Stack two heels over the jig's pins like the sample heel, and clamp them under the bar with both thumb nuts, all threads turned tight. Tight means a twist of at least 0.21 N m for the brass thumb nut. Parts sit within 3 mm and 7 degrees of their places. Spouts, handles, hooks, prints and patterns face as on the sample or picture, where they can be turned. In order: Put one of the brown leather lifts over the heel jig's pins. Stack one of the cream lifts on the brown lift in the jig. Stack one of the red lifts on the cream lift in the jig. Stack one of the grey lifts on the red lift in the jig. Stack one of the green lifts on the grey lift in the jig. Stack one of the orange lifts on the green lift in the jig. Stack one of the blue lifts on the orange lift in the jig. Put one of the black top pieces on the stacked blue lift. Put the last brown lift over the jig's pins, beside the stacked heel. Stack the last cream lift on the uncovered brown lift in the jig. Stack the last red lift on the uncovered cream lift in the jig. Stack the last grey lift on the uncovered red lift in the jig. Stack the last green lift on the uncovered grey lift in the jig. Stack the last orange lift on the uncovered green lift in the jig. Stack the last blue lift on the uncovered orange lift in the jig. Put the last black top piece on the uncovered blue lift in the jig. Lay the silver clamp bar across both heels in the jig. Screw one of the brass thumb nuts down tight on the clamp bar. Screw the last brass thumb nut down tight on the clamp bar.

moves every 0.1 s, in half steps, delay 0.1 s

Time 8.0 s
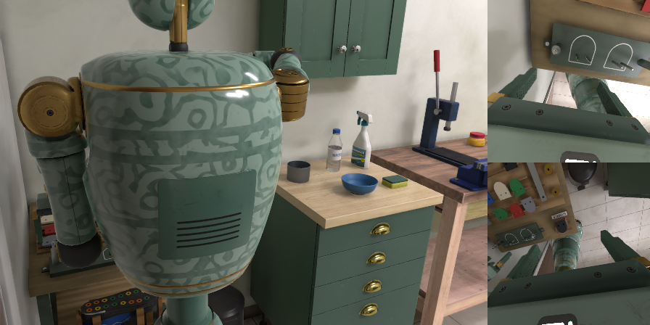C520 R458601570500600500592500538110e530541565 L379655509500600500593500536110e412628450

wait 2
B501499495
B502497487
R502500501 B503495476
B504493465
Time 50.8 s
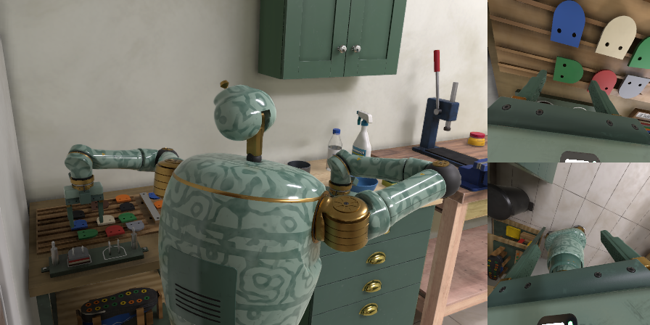C520 R574667550500600500587500452110e625603499 L377669556500600500591500542077e434629597

L499520498500500500496
L499540498
L500548500
L500540500
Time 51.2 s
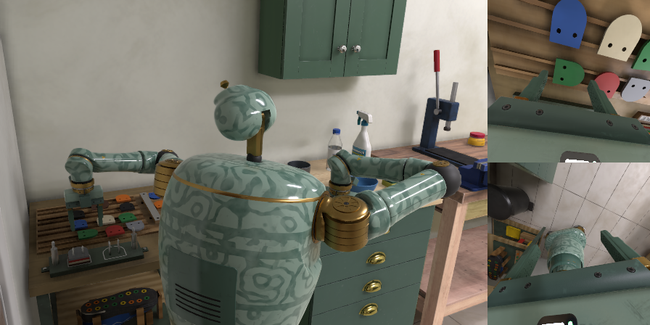C520 R574667550500600500587500451110e625603499 L377674556500600500591500542073e435631597

L500522500
hold
L500500500500500500482
hold
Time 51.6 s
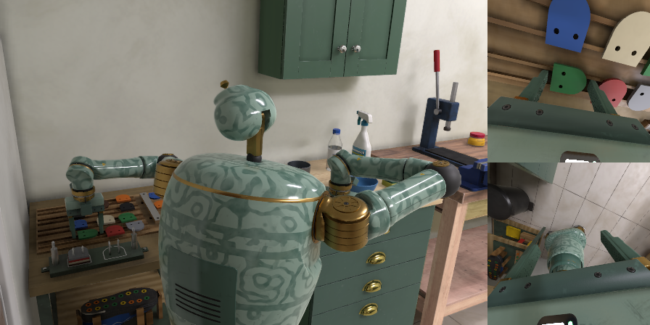C520 R574667550500600500587500451110e625603499 L377679556500600500591500542073e435634596

hold
hold
L499502498501500502495
hold
L499502498500500500500
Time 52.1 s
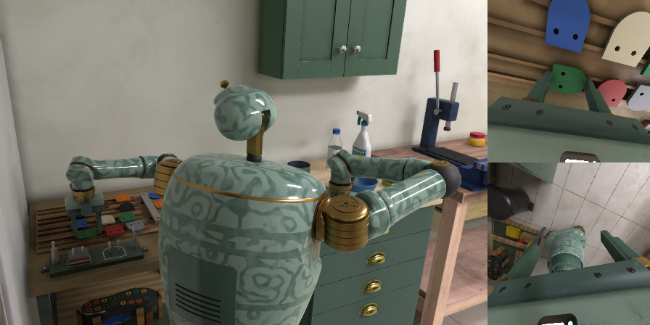C520 R574667550500600500587500451110e625603499 L377679557500600500591500542059e435634596

hold
hold
L500478497
L500454494500492500500
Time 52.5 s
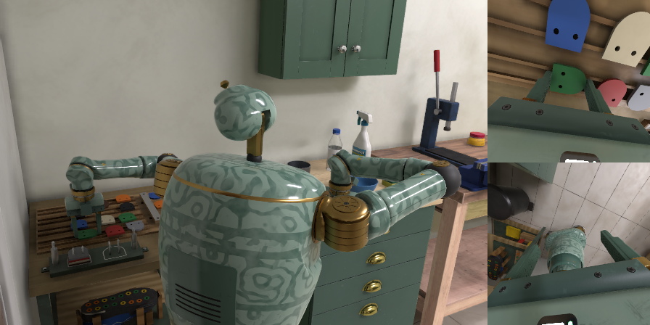C520 R574667550500600500587500451110e625603499 L377679557501600500591500542059e435634596

L503442476500468500500
L506444458500442500500
L508460445500428500500e466470495
L508476442500424500500
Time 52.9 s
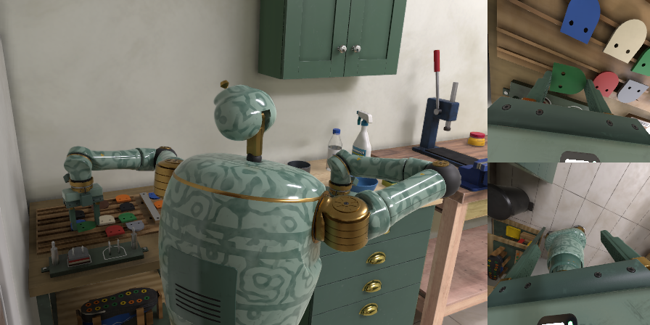C520 R574667550500600500587500452110e625603499 L377668552500600500579500561059e432626597

L508486442500422500500
L508488442500422500500
L508490442498422501500
L508492442498424501500
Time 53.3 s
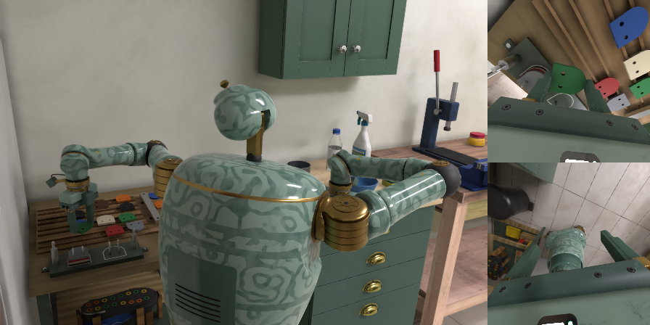C520 R574667550500600500587500452110e625603499 L379665540500600501534499594059e424621595

L508496442500424500500
L508500442500426500500e453490477
L508506442499438498500e454498474
L508510448500456500500
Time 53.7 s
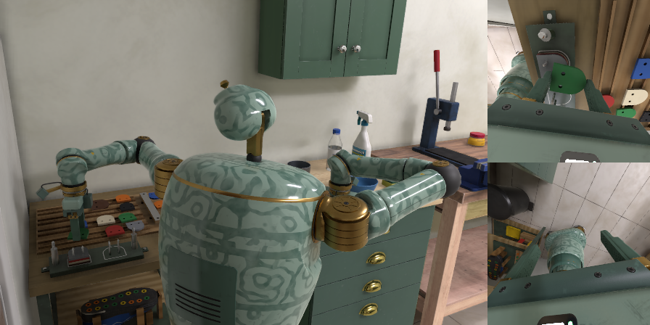C520 R574667550500600500587500452110e625603499 L381664528500600500478500598059e415618590

L504508468500476500500
L502504487
hold
hold
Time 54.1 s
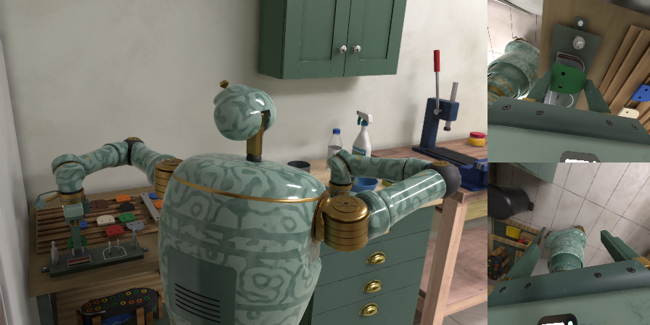C520 R574667550500600500587500451110e625603499 L382666521500600500458500591059e409617587

hold
hold
L498506501
L498514501
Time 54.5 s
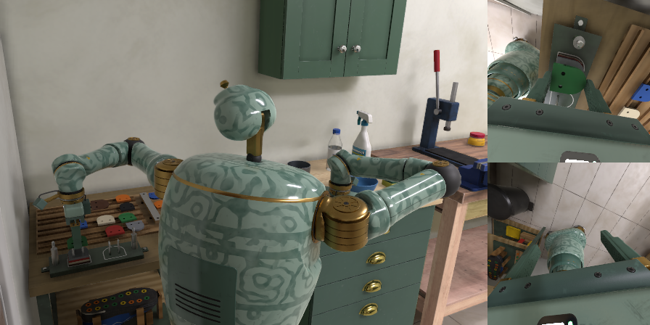C520 R574667550500600500587500452110e625603499 L382666521500600500458500591059e409617587

L497520500
L499520498
L500526500
L500530500
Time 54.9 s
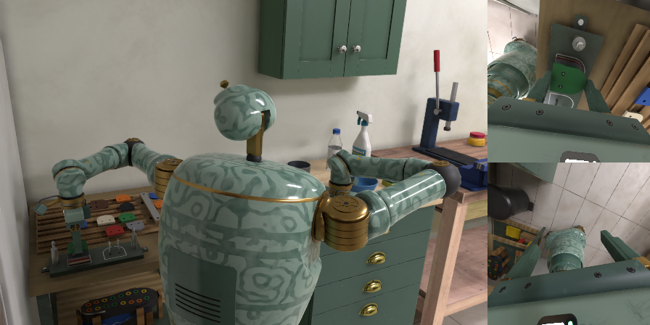C520 R574667550500600500587500452110e625603499 L381670521500600500458500591059e409618587

L500522500
hold
hold
L499500498500500500510
L499500498500500500509
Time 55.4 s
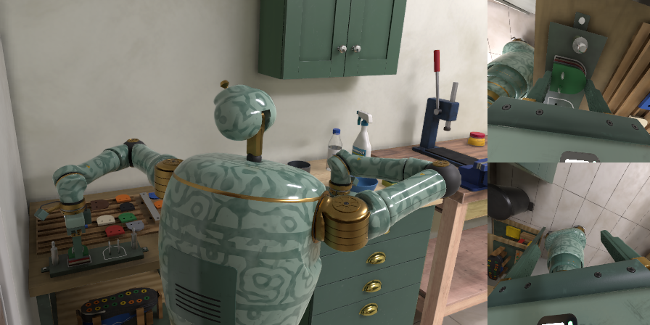C520 R574667550500600500587500452110e625603499 L381673521500600500458500591059e409619587

hold
hold
L500494500
L501472502
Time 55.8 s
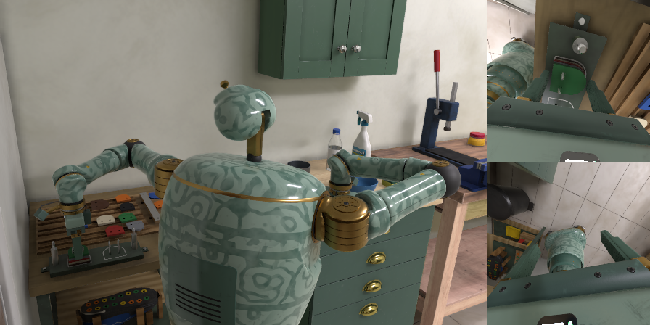C520 R574667550500600500587500452110e625603499 L381674521500600500458500591068e409619587

L501448507500504500500
L501448538500518500500
L503462574500532500500
L504484597500540500500e589504545
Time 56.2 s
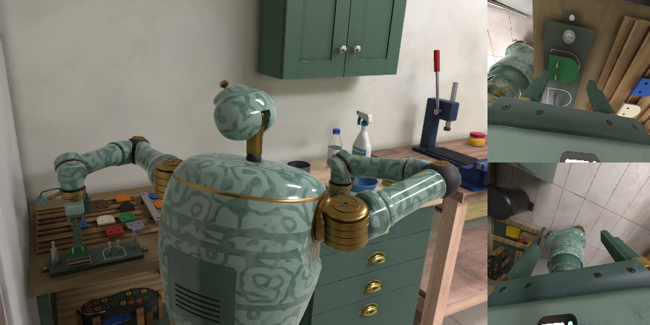C520 R574667550500600500587500451110e625603499 L382665527500600500466500594068e412617589

L504500602500544500500e594510538
R499498498 L502508604500544500500
L502508604502544499500
L504508605502546499500
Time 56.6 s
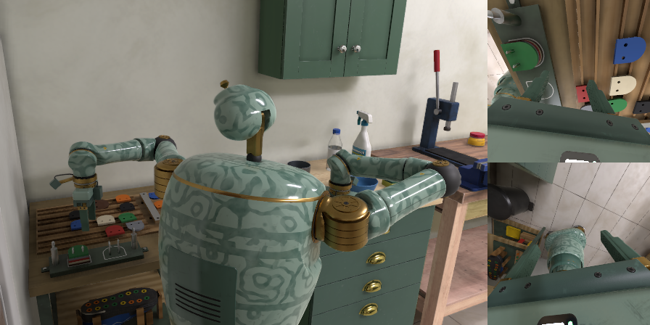C520 R574667550500600500587500452110e625603499 L383664548500600499497501600068e432618597

L504506605502546499500
L504508605501544502500
L504508605503544500500
L504508605502544499500e544508502
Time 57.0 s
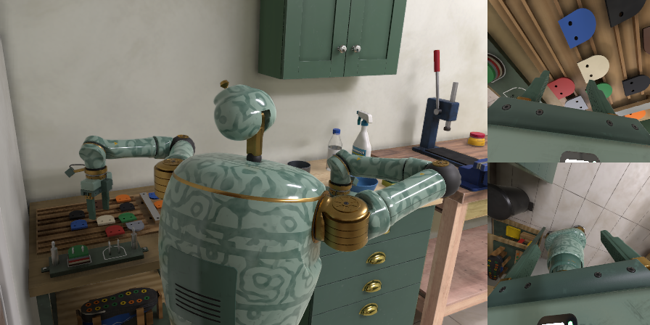C520 R574667550500600500587500452110e625603499 L384666570500600499529501596068e448618600

L502506604502544499500
L502508604500544500500
L502506604503546500500
L504506602503546500500
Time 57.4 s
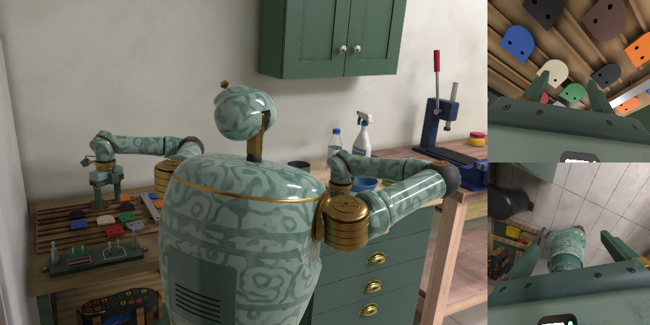C520 R574667550500600500587500452110e625603499 L385667592500600499559501581068e455619600

L502506604503544500500
L504508605500544500500
L503508601502544499500
L502506588503538500500
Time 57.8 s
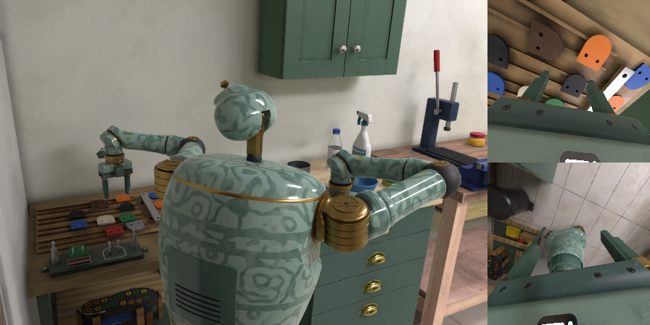C520 R574667550500600500587500452110e625603499 L386669612500600499579501561068e456619600

L501504571503530500500
L498502541503518500500
hold
hold
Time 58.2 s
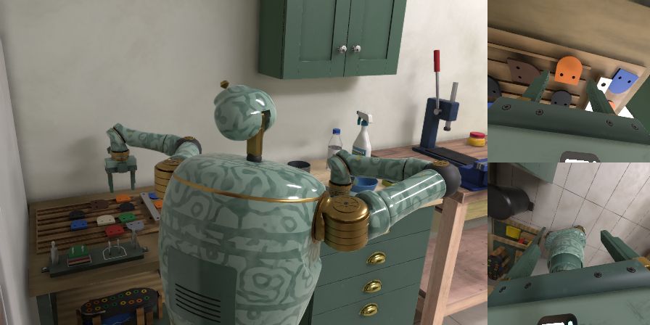C520 R574667550500600500587500452110e625603499 L387670627500600500591500541068e453619600

hold
L499518496500500500496
L499536496
L499542496
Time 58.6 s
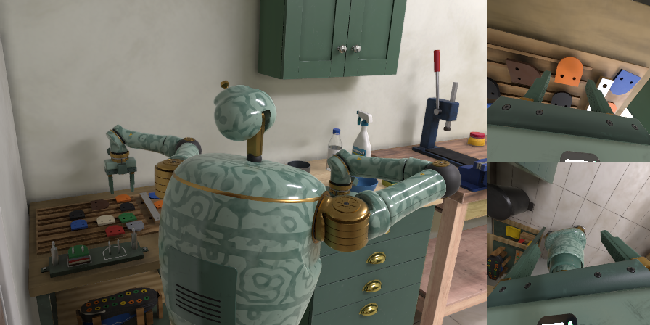C520 R574667550500600500587500451110e625603499 L387672626500600500591500541064e453620600

L499536498
L499522498
hold
hold
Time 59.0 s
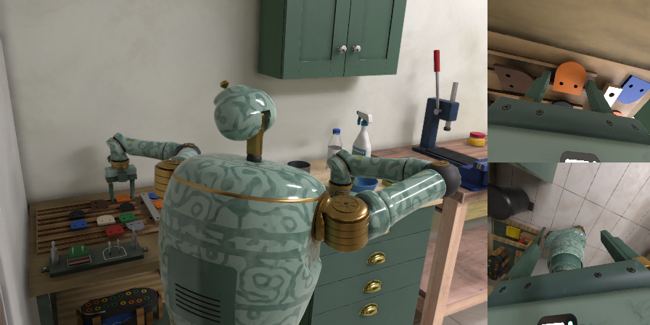C520 R574667550500600500587500452110e625603499 L386679626500600500591500541064e453625600

L500498497500500500482
hold
L500500500
hold
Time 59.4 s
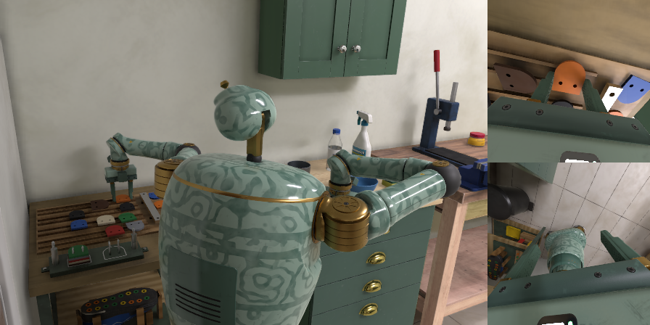C520 R574667550500600500587500452110e625603499 L386679626500600500591500541051e453625600

hold
L500500500500500500495
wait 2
L500476497
L499454490
L499442462
L498448430
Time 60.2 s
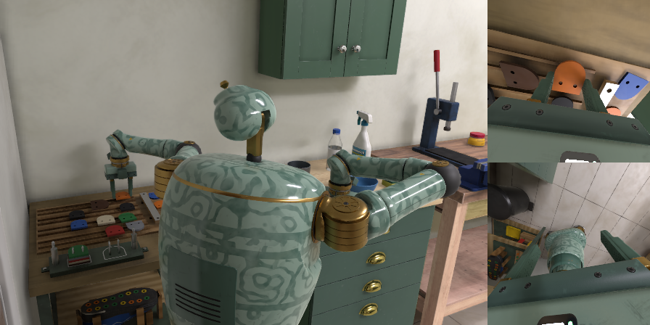C520 R574667550500600500587500452110e625603499 L386674626500600500591500541051e453622600

L497464408
L496484395
L495494390
L495494388
